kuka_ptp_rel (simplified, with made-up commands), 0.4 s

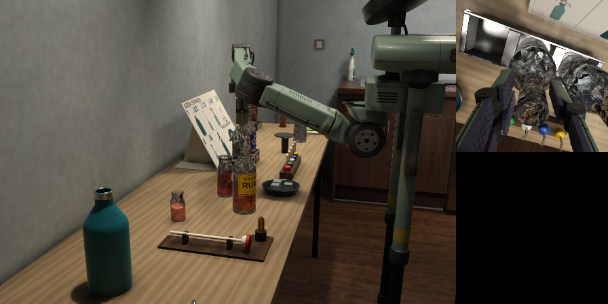R joints -13 113 81 85 -113 -101 -94, 673 -291 212, 0 0 -100, 31 -95 0, 38. Torso joints 613. Base. Camera 257 1450 558, 25 -93 -26, -97 -26 0

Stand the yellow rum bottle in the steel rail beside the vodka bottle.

PTP_REL {A1 0.52, A2 1.14, A3 -1.09, A4 -1.66, A5 -0.78, A6 -1.67, A7 0.38}
GRIP(50.5)
